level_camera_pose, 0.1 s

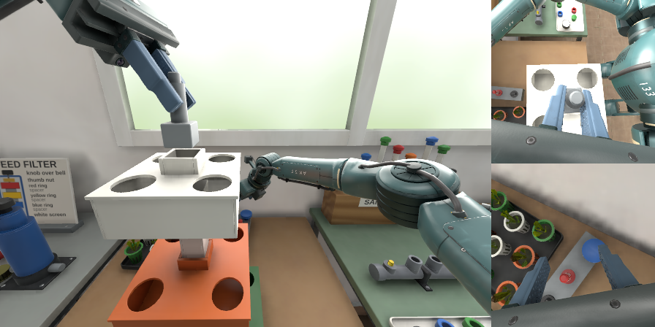R -10 344 553, -37 82 43, 76 0 65, 65. L -83 -2 224, 55 82 -14, -24 0 -97, 20. Base. Head 0 20. Camera 502, 0 34 94, 100 0 0
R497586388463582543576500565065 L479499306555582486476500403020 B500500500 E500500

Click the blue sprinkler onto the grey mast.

R500595395465582545579500561065 L479499306555582486476500403000 E500501
